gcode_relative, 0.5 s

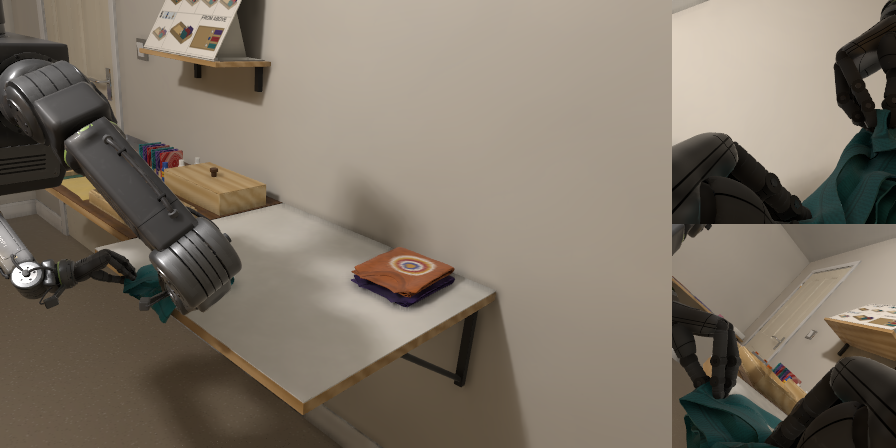R 306 -62 823, 20 61 -77, 24 73 64, 1, tips 12 29 106, 15 43 105, 3 42 107, -11 39 102, -24 40 92. L 290 58 798, 78 -37 -50, -45 24 -86, 0, tips 15 -30 106, 21 -41 105, 7 -42 108, -11 -38 102, -23 -40 92. Base. Camera -228 -1042 1385, 69 63 -35, 69 -72 7

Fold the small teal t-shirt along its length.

T1 G91 G1 X17.2 Y-3.2 Z13.1 A1.1 B5.3 C-0.2 S0.0
T2 G91 G1 X19.1 Y-1.2 Z18.7 A1.6 B5.1 C-0.6 S0.1
